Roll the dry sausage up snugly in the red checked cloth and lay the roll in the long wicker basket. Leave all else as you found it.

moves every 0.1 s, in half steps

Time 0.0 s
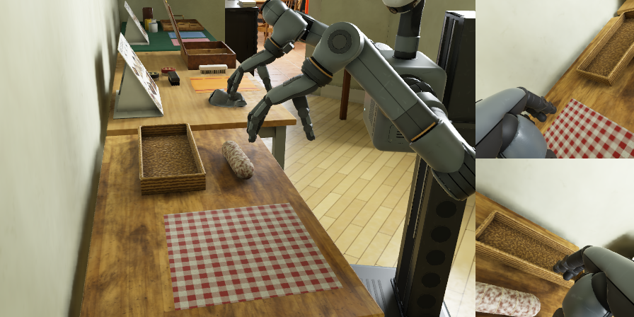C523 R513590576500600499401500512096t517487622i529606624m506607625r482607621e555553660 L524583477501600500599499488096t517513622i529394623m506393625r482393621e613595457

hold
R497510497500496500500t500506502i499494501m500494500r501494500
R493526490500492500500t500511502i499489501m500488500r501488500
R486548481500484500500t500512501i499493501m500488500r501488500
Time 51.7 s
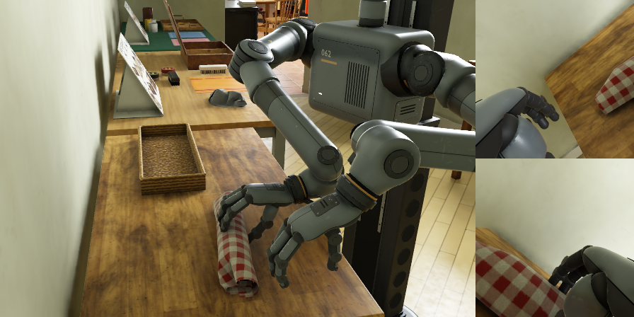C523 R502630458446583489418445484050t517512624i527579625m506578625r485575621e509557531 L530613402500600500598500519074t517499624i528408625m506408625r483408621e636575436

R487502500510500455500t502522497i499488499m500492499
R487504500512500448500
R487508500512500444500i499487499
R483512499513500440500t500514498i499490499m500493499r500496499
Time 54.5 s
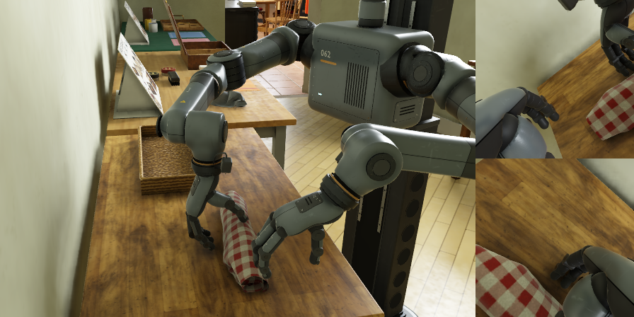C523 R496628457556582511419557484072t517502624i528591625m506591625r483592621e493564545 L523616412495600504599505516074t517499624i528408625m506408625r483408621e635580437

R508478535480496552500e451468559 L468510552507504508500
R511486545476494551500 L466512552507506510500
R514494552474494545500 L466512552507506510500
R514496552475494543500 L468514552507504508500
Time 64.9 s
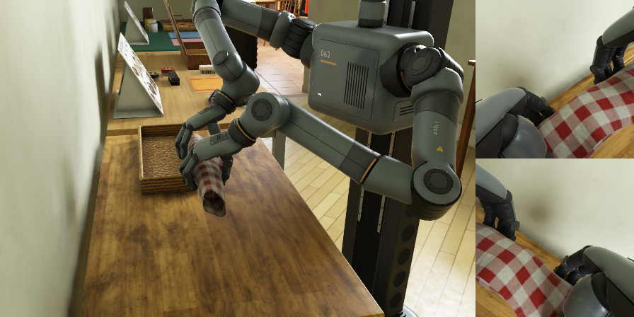C523 R478612516494598480405488472054t517508623i527580625m506577625r485574621e480530607 L484614485488598517599511508052t517490624i527418625m506422625r485428621e594600445

R461500591501498498500 L461500593
R460500589 L461500593502502499500
R460500589 L463498593
R462500589499500498500 L463498593500502500500
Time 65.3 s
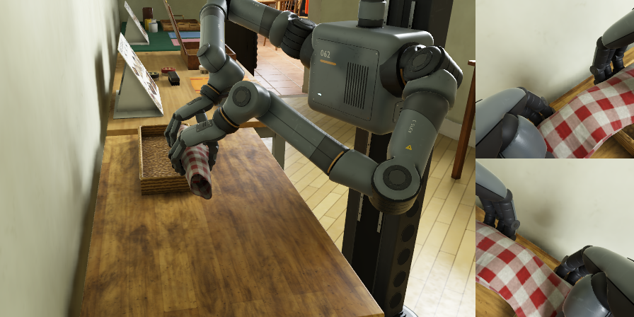C523 R469613535495598480405489471054t517508623i527580625m506577625r485574621e490531630 L475614504489598517599510508052t517489624i527418625m506422625r485428621e579602453

R462500589 L463500593500500500500
R460500589501498498500 L462500595
R460500589 L462500595502502499500
R460500589 L463498593e440484551
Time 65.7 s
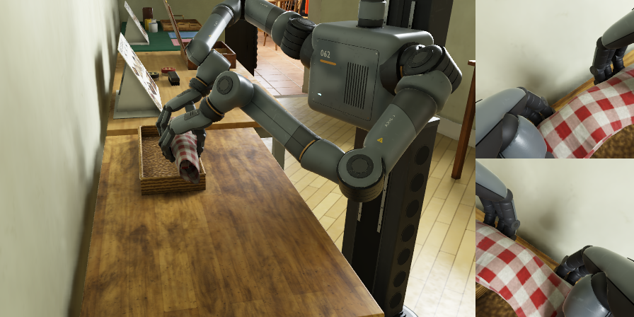C523 R460613554496598480405490471053t516508623i527580625m506577625r485574621e506533648 L467614523490598517599509509052t517489624i527418625m506422625r485428621e565601464

R462500589499500498500 L464500595e438460536
R462502589 L464502596e435442528
R461506587499498498500e562510532 L464506595502502499500e442452543
R463512586 L465512592e452474563
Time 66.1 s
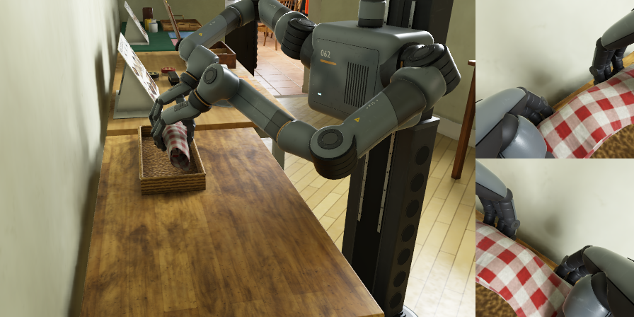C523 R452614573497598480405491470054t516508623i527580625m506577625r485574621e521535657 L458615542490598517599508510052t517489624i527418625m506422625r485428621e552592473

R465516584 L467516591e461486570
R471516576 L473516583e468482562
R478514559 L480514567e473474544
R486510536 L488510543e480476525
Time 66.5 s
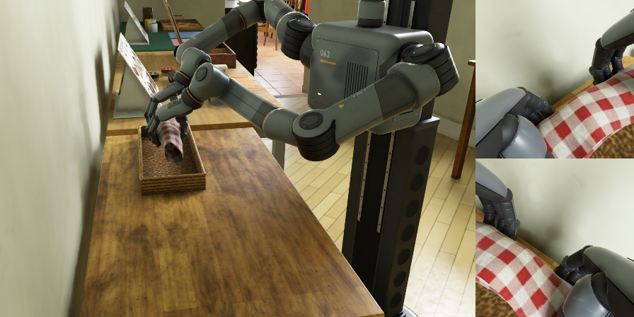C523 R446617588497598480405491470054t516508623i527580624m506577625r485574621e528535660 L453618557490598517599508510052t517489624i527418625m506422625r485428621e545587485

R493502512 L496504520e490488509
R500498500
L503500503
L503500503
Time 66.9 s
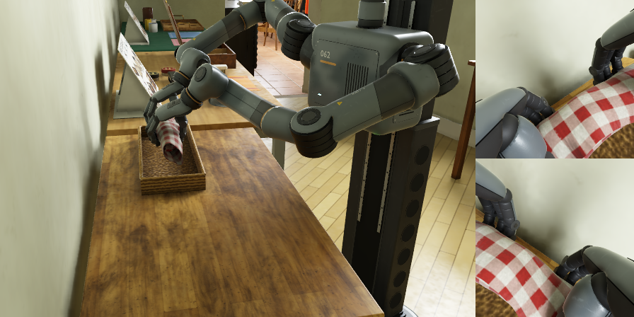C523 R445617589497598480405491470054t516508623i527580624m506577625r485574621e529535660 L452618558490598517599509510052t517489624i527418625m506422625r485428621e544586486

hold
hold
hold
R505508494 L501512502e498492494
R506520492 L499526502501506502500e497486489
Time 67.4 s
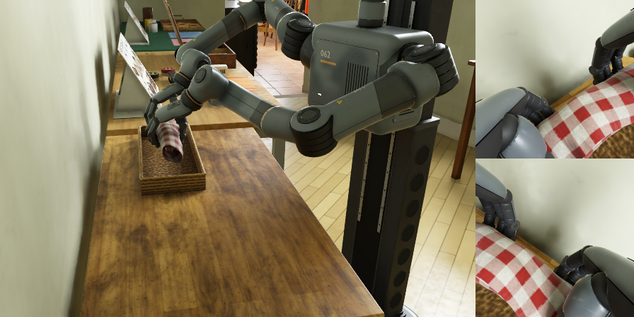C523 R446619589497598480405491470054t516508623i527580624m506577625r485574621e528535660 L452620558490598517599509510053t517489624i527418625m506422625r485428621e543585486

R504534493501500498500 L497538503e500496494
R502542493 L499546504e504508501
R503544495 L502546506502502499500m500508498e501504502
R505540494 L504542505e499496496
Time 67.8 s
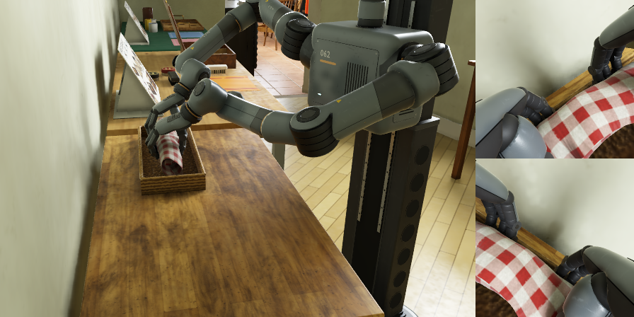C523 R445628589498598481405492471053t516508623i527580624m506577624r485574621e523535658 L452629558490598517599509509053t516489624i527418625m506422625r485428621e544585485

R509532495 L506534505e499500498
R509526495 L507528504e504508501
R509520495 L507522504e504510501
R507514494 L506516505
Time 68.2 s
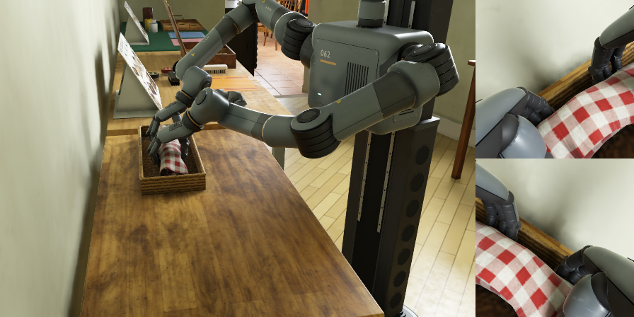C523 R447633589498598481405492471053t516508623i527580625m506577624r485574621e520535657 L453635558490598517599509508053t516489624i527418625m506422625r485428621e544586485

R507508494
hold
hold
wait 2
R503500495t502520498i499490499m500495499r500499500 Lt502482498i499513499m500506499r500499500
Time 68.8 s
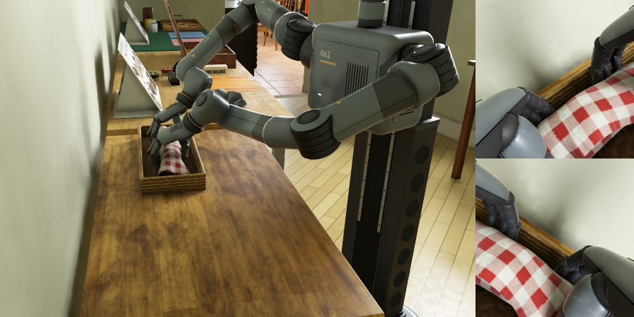C523 R447634589498598481405492471053t516509623i527580625m506577624r485574621e519536657 L453636558490598517599509508052t516489624i527418625m506422625r485428621e544586485

Rt502510500i500498500m500503500r499507500 L502500501t501492500i500504500m500498499r499492501
Rt501498500i501508500m500512500r499514500 Lt501504501i501494501m500490500r499485501
R501500496t501493500i501510500m500514500r499515500 L501500502t501509500i501491500m500487500r499485500
Rt501491500i501510500r499511499 Lt501510500i501491500m500489500r499488499
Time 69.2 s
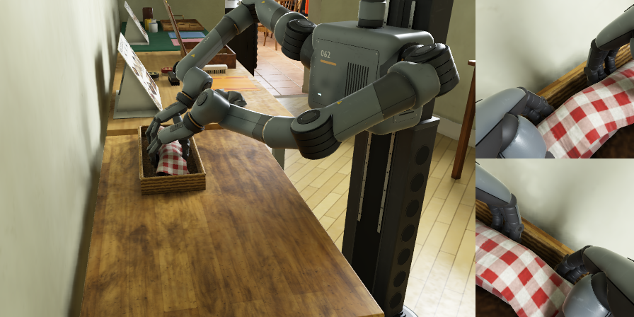C523 R447633588498598480405492470066t517506623i527589625m506589625r484588622e519536657 L453635558490598518599509508066t517494624i527411625m506411625r484413622e544586485

Ri500505500 Lt500506499i501495499
Rt500498500 Lm500499500
Rr500501500 Li500501500
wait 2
R502498499
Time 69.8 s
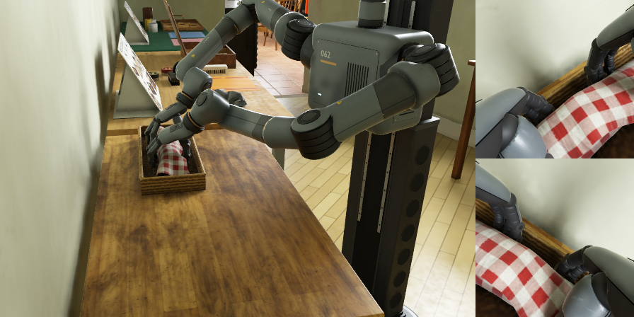C523 R447634588498598480405492470073t517502623i528592625m506591624r483592621e519536656 L453636558490598518599509508073t517498623i528409625m506409625r483408621e544586485

L500498500
R501492502t500499500i500501500m500502500r500501500 L502492499t500501501i500498500m500498500r500499500
R501484502 L501482498
R501472504 L503472495t500501500r500499500
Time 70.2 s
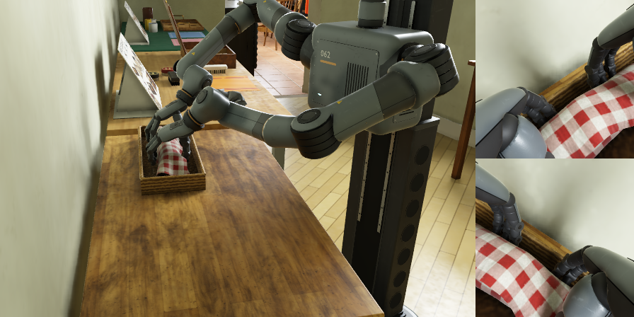C523 R447631589498598480405492470075t517501623i528593625m506593624r483592621e521535657 L453633558490598518599509508075t517499624i528407625m506407625r483408621e544586484

R502462506r500501500 L505460494
R502452508 L507452494
R507448508 L510448493
R511444515 L517442487e498476473
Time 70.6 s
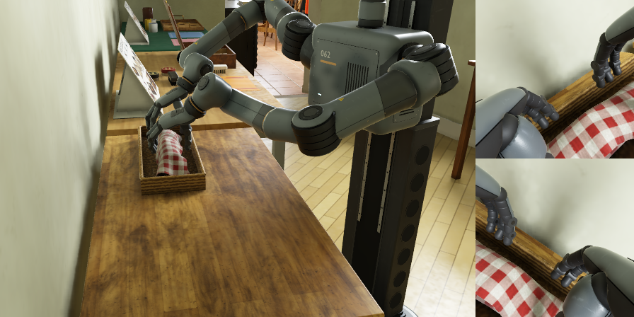C523 R448620591498598481405492470075t517501623i528593625m506593624r483593621e528534660 L455623556490598518599509508076t517500623i528407625m506407625r483407621e544583481

R520436523 L526434484e500474466
R525430528 L534432481e504474463
R528432529 L538434482
R524444524498500501500 L535444483
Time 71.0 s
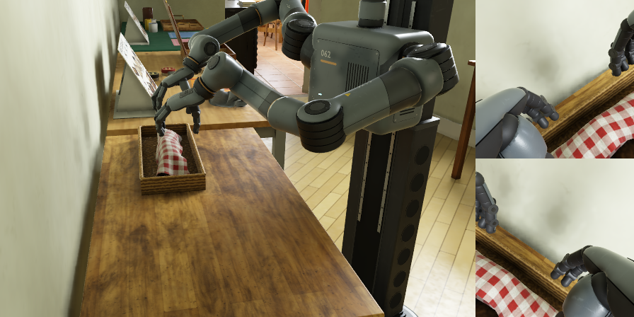C523 R453606597497598481405492470075t517501623i528593625m506593624r483593621e544535662 L462608553489598518599509508076t517500623i528407625m506407625r483407621e544578474

R516458518 L523456487
R507476510e522484496 L514474492
R501490504502502499500e505480494 L505490496
Re499490498
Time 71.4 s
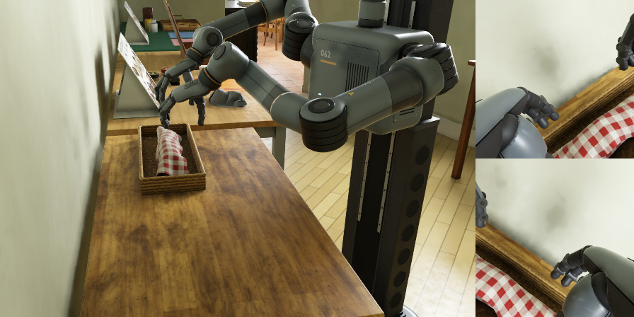C523 R455601599497598481405492471075t517501623i528593625m506593624r483593621e550533662 L465603551490598518599509508076t517500623i528407625m506407625r483407621e545576471

hold
hold
hold
hold
L499502498
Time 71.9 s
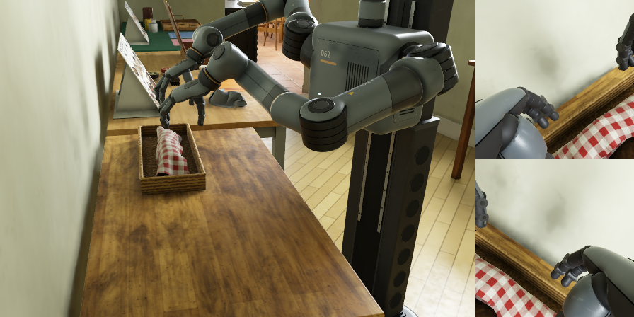C523 R455601599497598481405492471075t517501623i528593625m506593624r483593621e550533662 L465603551490598518599509508076t517500623i528407625m506407625r483407621e545576471

hold
hold
hold
hold
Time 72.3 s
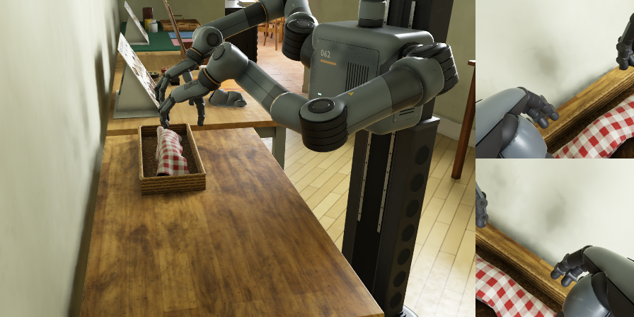C523 R455601599497598481405492471075t517501623i528593625m506593624r483593621e550533662 L465603551490598518599509508076t517500623i528407625m506407625r483407621e545576471

hold
hold
hold
hold
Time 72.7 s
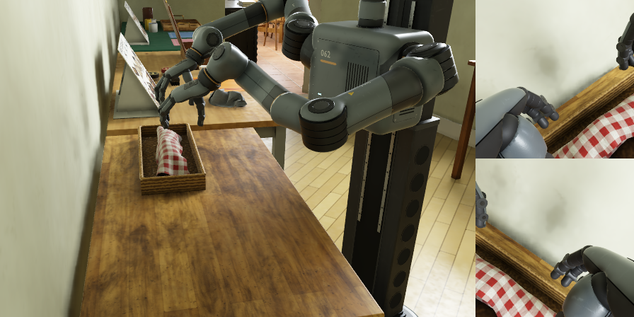C523 R455601599497598481405492471075t517501623i528593625m506593624r483593621e550533662 L465603551490598518599509508076t517500623i528407625m506407625r483407621e545576471

done
